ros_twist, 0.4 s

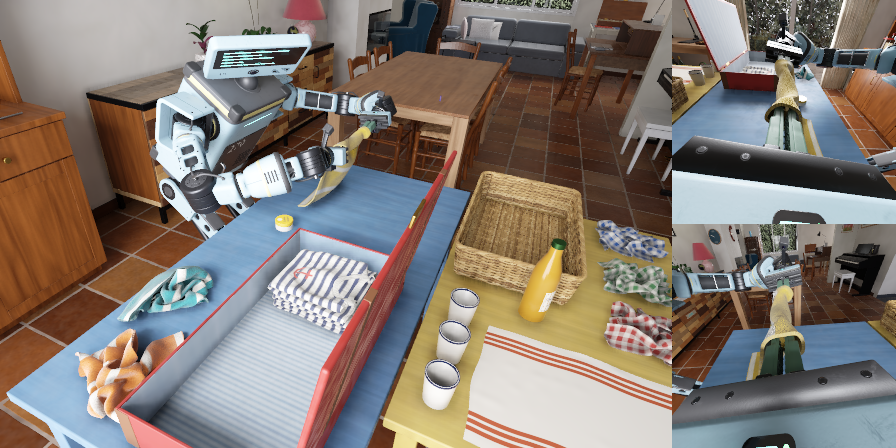R 566 -96 222, -2 98 -18, 99 4 15, 5. L 565 101 221, -1 -99 -17, -99 4 -16, 4. Base. Camera 1074 -1236 740, -35 77 -54, 90 43 4

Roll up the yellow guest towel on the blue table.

right_twist: {linear: {x: -0.002, y: -0.001, z: 0.015}, angular: {x: -0.01, y: 0.72, z: -0.13}}
right_gripper: {position: 0.000}
left_twist: {linear: {x: -0.002, y: 0.000, z: 0.015}, angular: {x: 0.01, y: 0.70, z: 0.13}}
left_gripper: {position: 0.000}
cmd_vel: {linear: {x: 0.000, y: 0.000}, angular: {z: 0.000}}
